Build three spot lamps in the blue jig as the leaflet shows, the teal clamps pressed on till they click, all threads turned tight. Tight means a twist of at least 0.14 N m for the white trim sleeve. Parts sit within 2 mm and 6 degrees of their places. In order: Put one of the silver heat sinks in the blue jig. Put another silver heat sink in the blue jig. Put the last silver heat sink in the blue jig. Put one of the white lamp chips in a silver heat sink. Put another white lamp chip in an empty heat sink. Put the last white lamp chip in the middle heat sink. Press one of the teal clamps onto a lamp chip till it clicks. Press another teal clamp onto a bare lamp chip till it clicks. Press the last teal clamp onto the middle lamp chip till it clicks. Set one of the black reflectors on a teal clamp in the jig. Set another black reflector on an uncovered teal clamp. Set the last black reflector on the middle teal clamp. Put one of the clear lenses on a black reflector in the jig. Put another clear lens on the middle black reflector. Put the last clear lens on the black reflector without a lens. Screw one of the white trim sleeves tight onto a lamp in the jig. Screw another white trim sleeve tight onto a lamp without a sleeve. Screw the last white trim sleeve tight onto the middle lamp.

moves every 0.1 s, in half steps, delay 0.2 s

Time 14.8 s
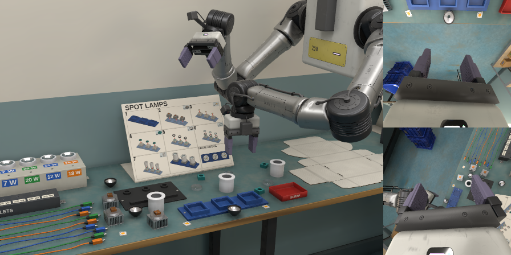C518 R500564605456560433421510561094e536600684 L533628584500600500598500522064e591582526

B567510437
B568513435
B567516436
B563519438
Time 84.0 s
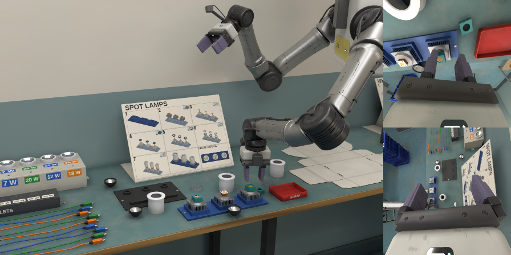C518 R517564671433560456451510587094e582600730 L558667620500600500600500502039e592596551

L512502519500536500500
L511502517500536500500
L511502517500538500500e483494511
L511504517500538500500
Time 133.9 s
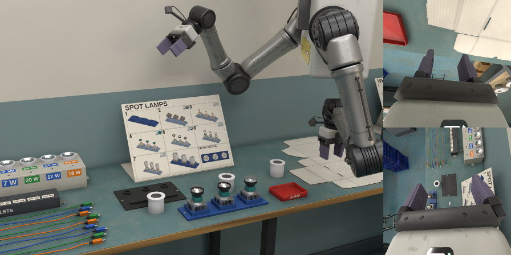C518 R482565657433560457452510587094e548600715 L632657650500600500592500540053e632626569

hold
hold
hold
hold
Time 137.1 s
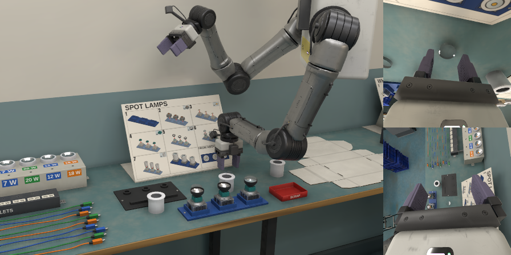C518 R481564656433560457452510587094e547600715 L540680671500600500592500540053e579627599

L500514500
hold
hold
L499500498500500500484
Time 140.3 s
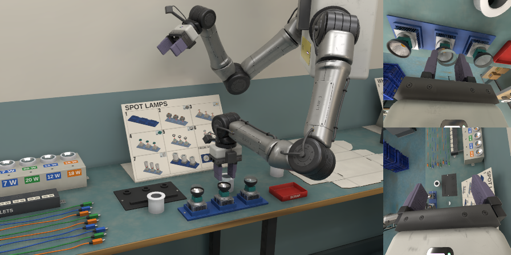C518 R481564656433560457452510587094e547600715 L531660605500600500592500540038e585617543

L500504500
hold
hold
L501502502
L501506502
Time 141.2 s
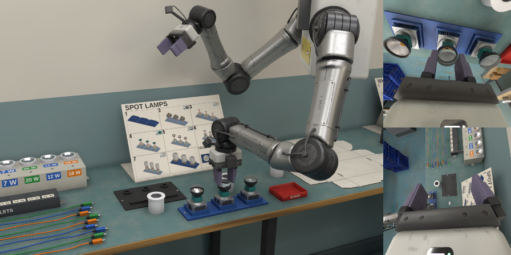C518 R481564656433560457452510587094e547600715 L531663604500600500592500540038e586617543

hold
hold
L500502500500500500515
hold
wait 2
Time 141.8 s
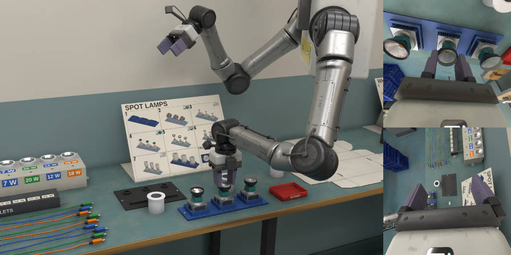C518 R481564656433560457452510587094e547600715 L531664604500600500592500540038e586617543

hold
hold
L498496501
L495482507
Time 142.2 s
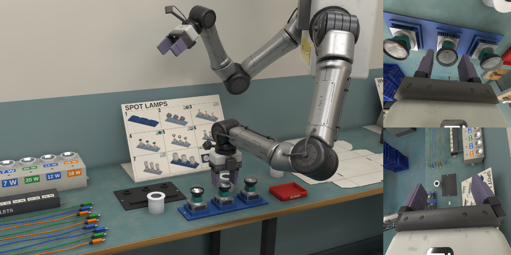C518 R481564657433560457452510587094e547600715 L531665604500600500592500540053e586618543

L487468518
L471474544
L457488571
L446498588
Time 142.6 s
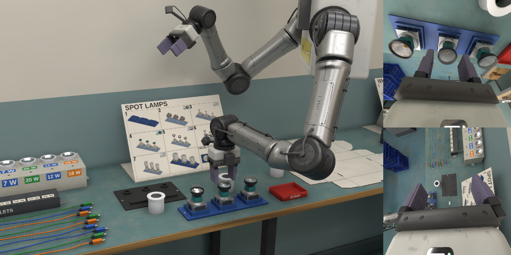C518 R481564656433560457452510587094e547600715 L529661606500600500592500540053e584618544

L444500589
L444504589
L446514588
L451538576
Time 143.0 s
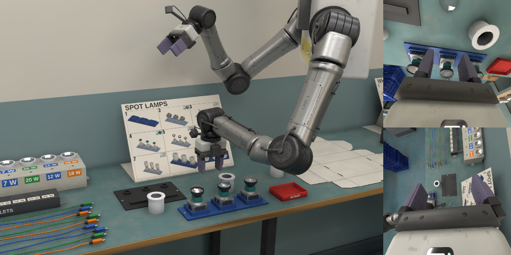C518 R481564656433560457452510587094e547600715 L519660623500600500592500540053e573621559

L463562559
L479572533
L492570515
L499550503
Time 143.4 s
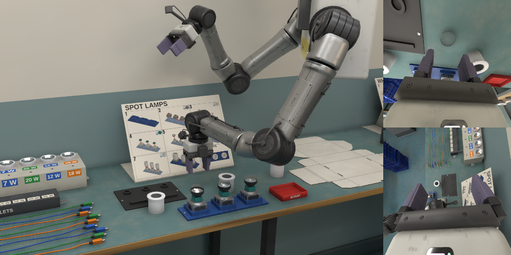C518 R481564657433560457452510587094e547600715 L509671638500600500592500540053e564621578

L501528497
L499510498
hold
hold
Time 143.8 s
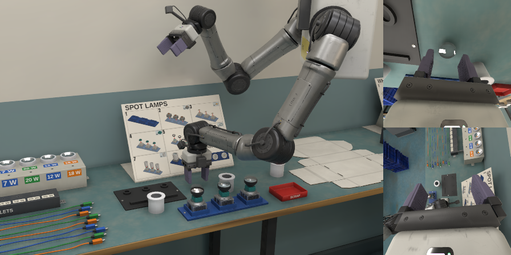C518 R481564656433560457452510587094e547600715 L509678639500600500592500540053e565622580

hold
L500514500
L501528502
L504532503
L503526501
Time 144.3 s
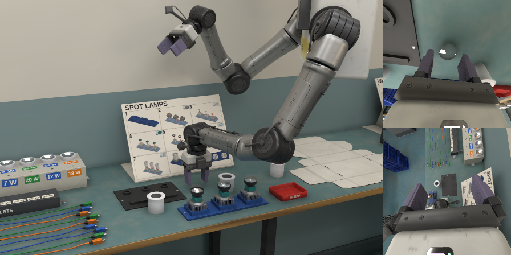C518 R481564656433560457452510587094e547600715 L509680639500600500592500540053e565622580

L500514500
hold
hold
L500500500500500500483
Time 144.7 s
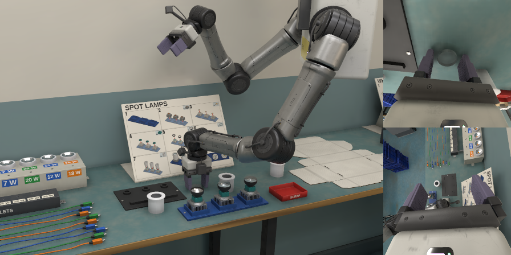C518 R481564656433560457452510587094e547600715 L509684639500600500592500540053e565622582

hold
hold
hold
hold
hold
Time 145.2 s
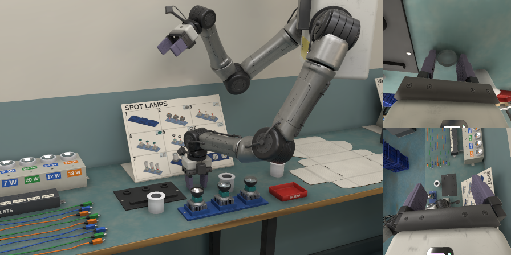C518 R481564656433560457452510587094e547600715 L509684639500600500592500540039e565622582

hold
L500500500500500500497
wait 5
L500476500
L502448499
L499416494
L499402480
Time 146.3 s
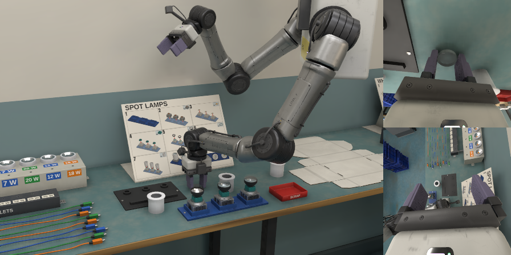C518 R481564657433560457452510587094e547600715 L509683639500600500592500540038e565622581

L497410450
L498432420
L499462395
L500486384
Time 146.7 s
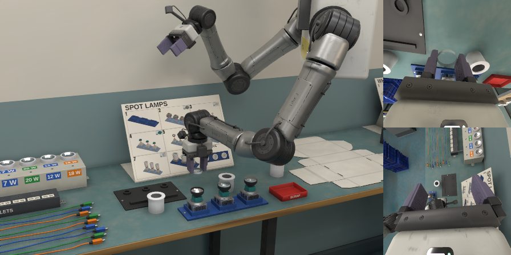C518 R481564657433560457452510587094e547600715 L509665635499600501592500540038e564621574

L499498382
L499500382
L498502394
L498504411
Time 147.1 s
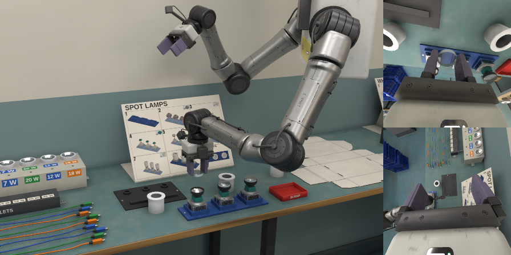C518 R481564657433560457452510587094e547600715 L509660610500600500592500540038e570616552

L498508447
L499512476
L500512496
hold
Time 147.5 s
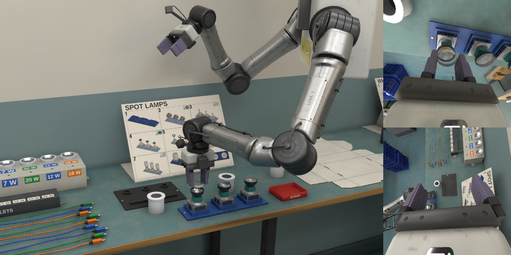C518 R481564656433560457452510587094e547600715 L509661594500600500592500540038e573613543

L500500500
hold
hold
L501502502
L501506502
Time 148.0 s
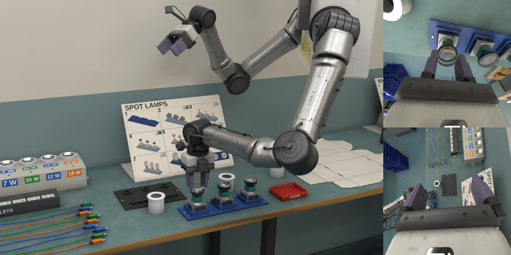C518 R481564656433560457452510587094e547600715 L509662594500600500592500540038e573613543

L501508502
L500510500
L498510501
L500508500
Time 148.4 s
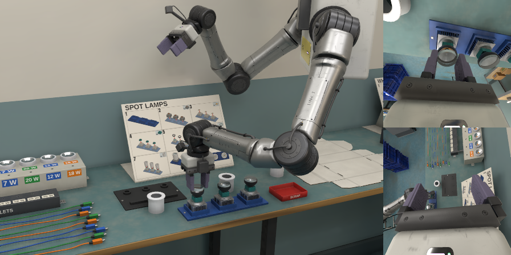C518 R481564657433560457452510587094e547600715 L509663594500600500592500540038e573613544

L500504500
hold
hold
L500500500500500500515
hold
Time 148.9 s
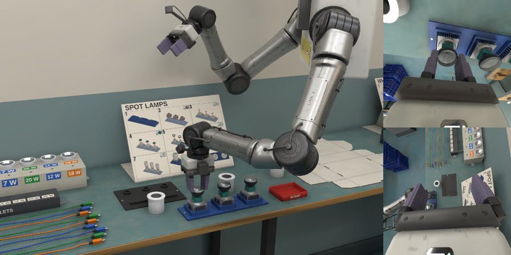C518 R481564656433560457452510587094e547600715 L509664594500600500592500540038e574614544

hold
hold
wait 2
L497498499
L487482500500498500500
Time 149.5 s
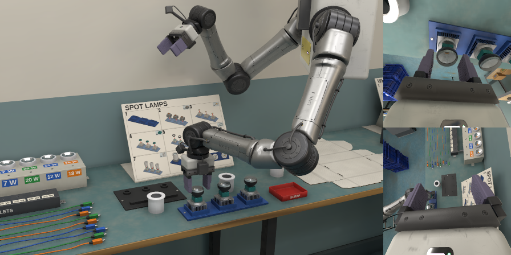C518 R481564656433560457452510587094e547600715 L509664594500600500592500540053e574614544

L470468504500494500521
L435472508500486500500
L403490513500478500500
L385500516500474500500
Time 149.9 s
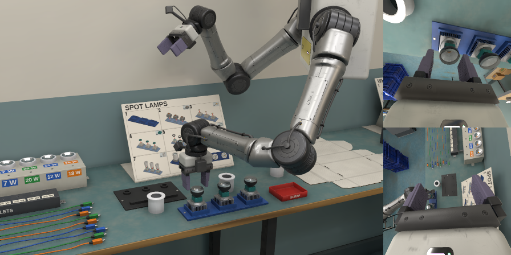C518 R481564656433560457452510587094e547600715 L506661594500600500591500542053e571613545

L385506516498474501500
L404524510498478501500
L430544508500484500500
L463548503500492500500
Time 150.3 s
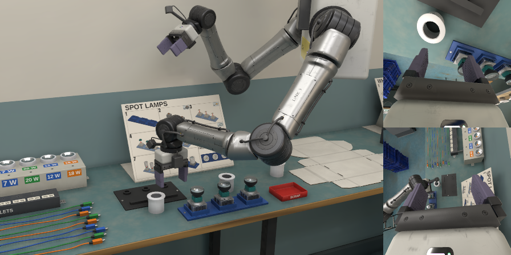C518 R481564656433560457452510587094e547600715 L482661597500600500582500558074e553610560

L487534500
L499518498
hold
hold
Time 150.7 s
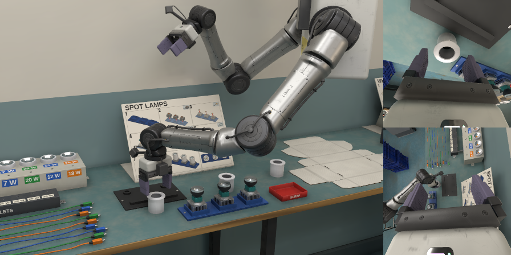C518 R481564657433560457452510587094e547600715 L475669597500600500579500562074e549609566

hold
L500516500
L500530500500498500500
L501536502
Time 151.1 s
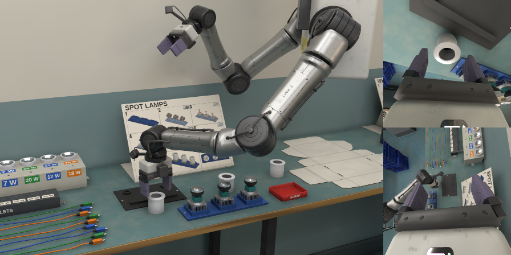C518 R481564656433560457452510587094e547600715 L475670597500600500579500562074e550609566

L499530503
L500518500
hold
hold
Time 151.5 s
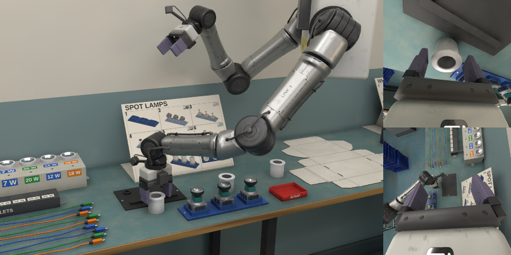C518 R481564657433560457452510587094e547600715 L475676598500600500578500562074e549610569

L500500500500500500480
hold
hold
hold
hold
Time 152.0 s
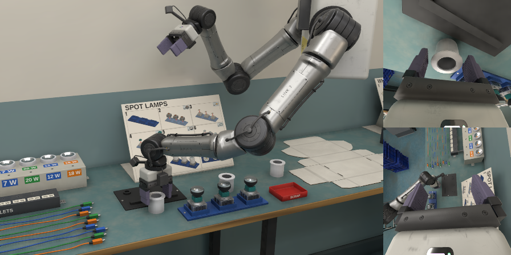C518 R481564657433560457452510587094e547600715 L475676597500600500578500562074e549610569

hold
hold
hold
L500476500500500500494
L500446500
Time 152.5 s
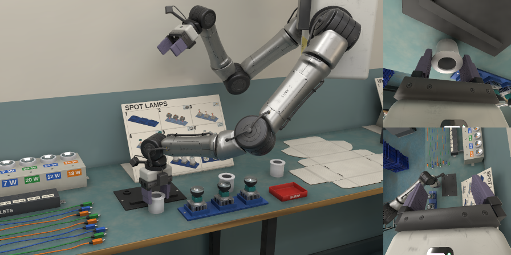C518 R481564656433560457452510587094e547600715 L475676597500600500578500562059e549610569

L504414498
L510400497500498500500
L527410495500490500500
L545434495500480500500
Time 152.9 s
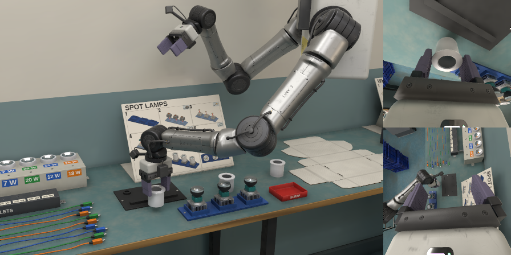C518 R481564656433560457452510587094e547600715 L476664597500600500578500562060e550609563

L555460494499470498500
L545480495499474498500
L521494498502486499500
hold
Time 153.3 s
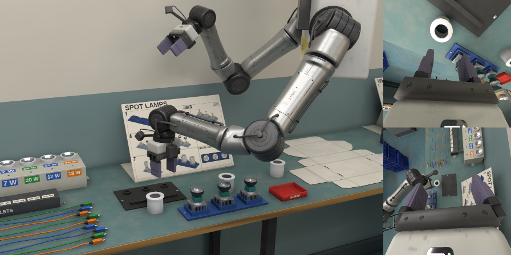C518 R481564656433560457452510587094e547600715 L485651596500600499568501574053e557611557

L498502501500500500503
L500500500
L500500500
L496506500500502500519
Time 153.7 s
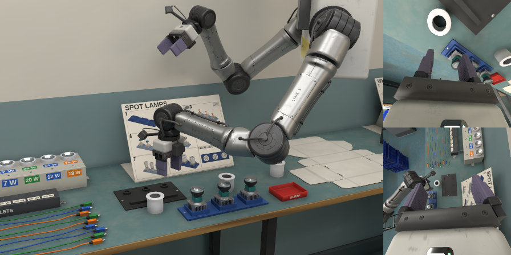C518 R481564656433560457452510587094e547600715 L486651596499600500565501576053e557612557

L485522501500506500500
L470540504500514500500
L458560505500520500500
L454566505500522500500
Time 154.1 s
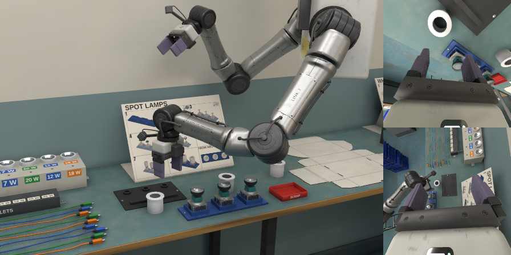C518 R481564656433560457452510587094e547600715 L484654596500600500567501574074e556611559

L462564504500520500500
L474548502500514500500
L487530500
L496514500
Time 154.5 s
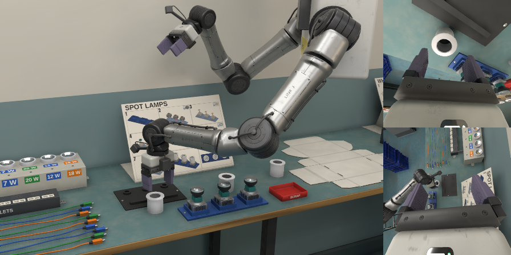C518 R481564657433560457452510587094e547600715 L476666597500600500577500563074e550609565

hold
hold
hold
L499516498
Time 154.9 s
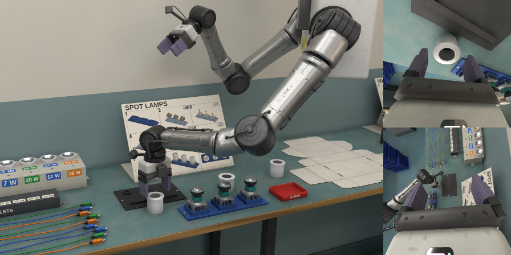C518 R481564656433560457452510587094e547600715 L475669597500600500578500562074e549609566

L499530498
L500536500
L499530503
L500518500
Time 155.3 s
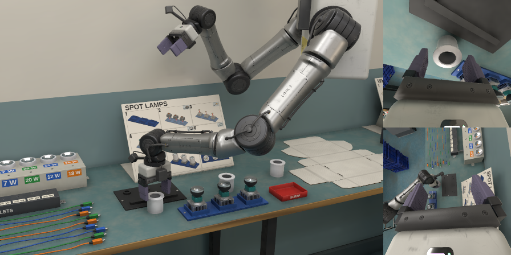C518 R481564656433560457452510587094e547600715 L475673597500600500578500562074e549609567

hold
hold
L500500500500500500480
hold
hold
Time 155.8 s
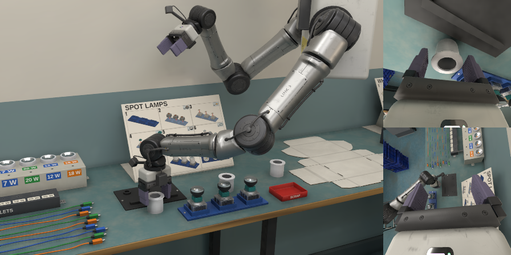C518 R481564656433560457452510587094e547600715 L475676597500600500578500562074e549610569

hold
hold
hold
hold
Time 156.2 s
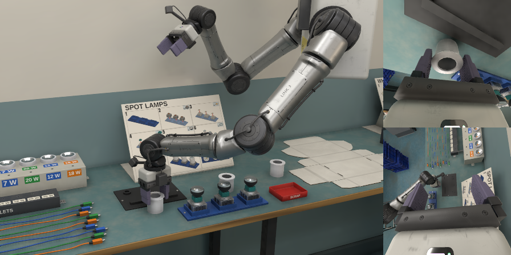C518 R481564656433560457452510587094e547600715 L475676597500600500578500562059e549610569

L500498500500500500494
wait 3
L500476500
L500446500
L504416498
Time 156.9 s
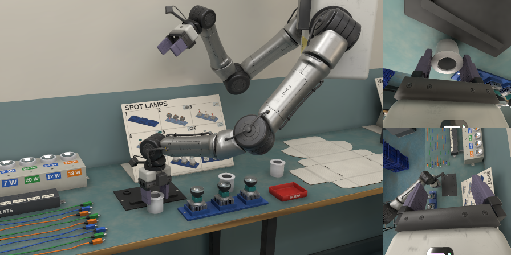C518 R481564656433560457452510587094e547600715 L475676597500600500578500562059e549610569

L510402497
L528410497500490500500
L545432495502480499500
L557458494501468497500
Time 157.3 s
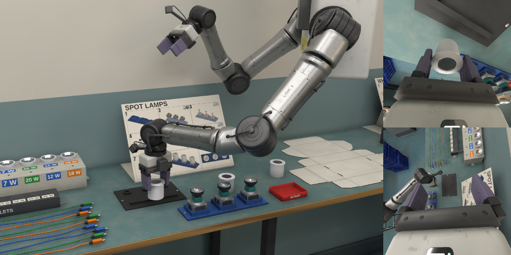C518 R481564656433560457452510587094e547600715 L476659597499600500578501563059e551609561

L561476492501462497500
L565490492500458500500
L572496493500460500500
L577500493500460500500
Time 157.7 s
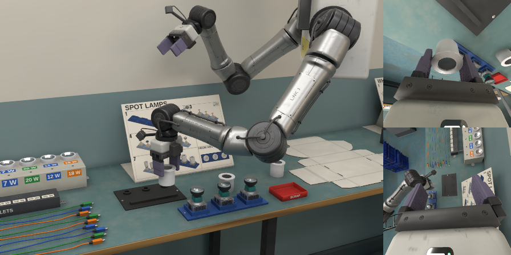C518 R481564657433560457452510587094e547600715 L487650596500600500562500579059e560613556

L574500492499460498500
L565502492499462498500
L553504494500470500500
L532508497500482500500
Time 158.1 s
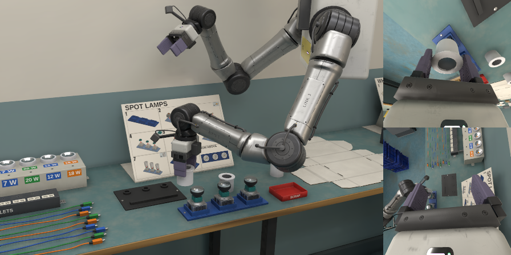C518 R481564657433560457452510587094e547600715 L503650594500600500537500593059e573618553

L515512499
L504508500
L500504500
hold
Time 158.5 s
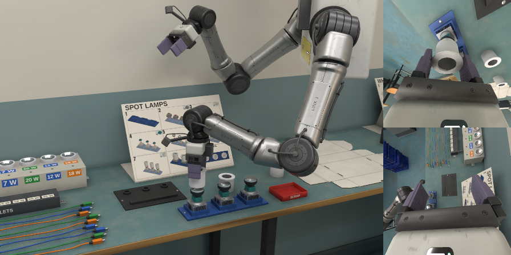C518 R481564657433560457452510587094e547600715 L509652594500600500526500597059e578620553

hold
L500502500
L500506500
L500512500
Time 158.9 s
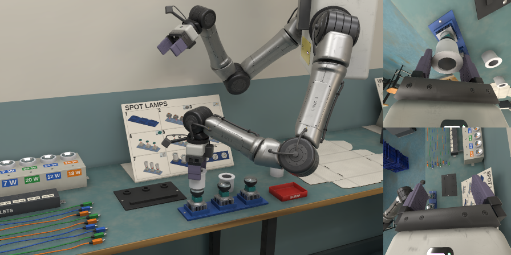C518 R481564657433560457452510587094e547600715 L509652594500600500526500597059e578620553

L500516500
L500520500
L500524500
L501532502
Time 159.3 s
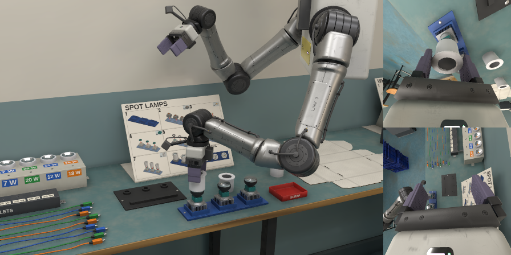C518 R481564657433560457452510587094e547600715 L509655594500600500526500596059e579620553

L501540502
L500538500
L500528500
L500520500
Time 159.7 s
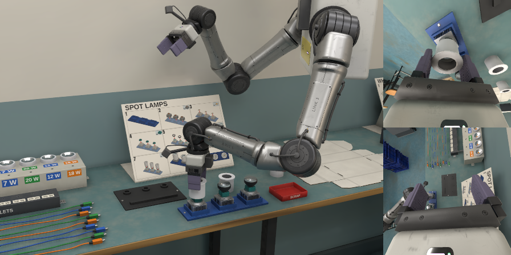C518 R481564657433560457452510587094e547600715 L509663594500600500526500597059e580621554

L500516500
L500510500
hold
L500504500500498500500
